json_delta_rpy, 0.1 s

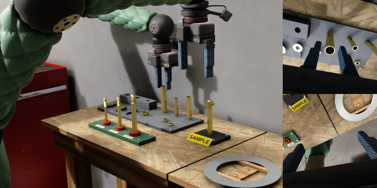R 620 -417 249, 0 0 -100, 0 -100 0, 110. L 745 -3 102, 0 0 -100, 25 -97 0, 36. Camera -20 -1440 506, 41 87 -26, 90 -44 -5

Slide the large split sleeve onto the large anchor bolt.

{"left": {"position": {"x": -0.1, "y": 0.2, "z": -3.9}}}
